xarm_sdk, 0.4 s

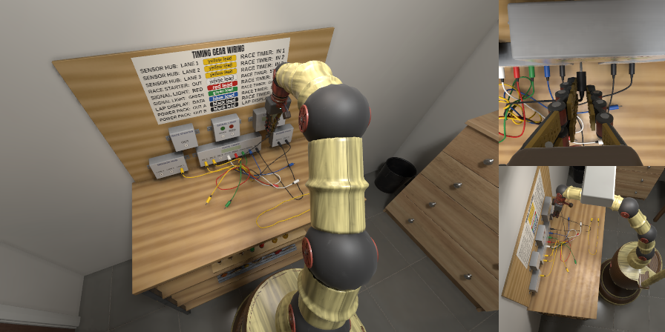R 706 -209 207, 21 0 -98, 1 -100 0, 12. Base. Head -22 48. Camera 51 161 778, 62 -25 -74, -37 -93 0
arm.set_servo_cartesian([705.5, -209.2, 207.4, 179.9, -12.3, 0.6])
arm.set_gripper_position(79)
base.move(0.0, 0.0, 0.0)
head.move(-21.7, 47.8)

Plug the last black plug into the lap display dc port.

arm.set_servo_cartesian([712.7, -209.6, 207.4, 179.7, -12.7, 0.7])
arm.set_gripper_position(0)
base.move(0.1, 0.0, 0.0)
head.move(-21.5, 47.9)
